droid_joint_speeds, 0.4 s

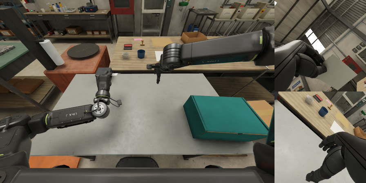R joints 122 36 -121 115 -110 62 -95, 528 -111 231, 0 0 -100, 100 0 0, 66, tips 12 0 105, 18 78 105, 3 79 105, -10 79 102, -23 80 90. L joints 49 53 -80 130 -53 -78 97, 526 153 245, 95 2 -32, -32 0 -95, 0, tips 13 -35 104, 19 -45 105, 5 -44 105, -9 -36 47, -18 -34 43. Torso joints 761. Base. Head 0 50. Camera 131 0 577, 64 0 -77, 0 -100 0

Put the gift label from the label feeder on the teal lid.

[0.00, 0.00, 0.00, 0.00, 0.00, 0.00, 0.00, 0.18, 0.000, 0.000, 0.000, 0.000, 0.000, 0.000, 0.000, 0.000, 0.000, 0.000, 0.000, 0.000, 0.000, 0.000, 0.000, -0.13, -0.05, 0.14, 0.03, -0.03, 0.04, -0.10, 1.00, 0.000, 0.000, 0.000, 0.000, 0.000, 0.000, 0.000, 0.000, 0.000, 0.000, 0.000, 0.000, 0.000, 0.000, 0.000, 0.001, 0.000, 0.000, 0.000, 0.00, 0.00]
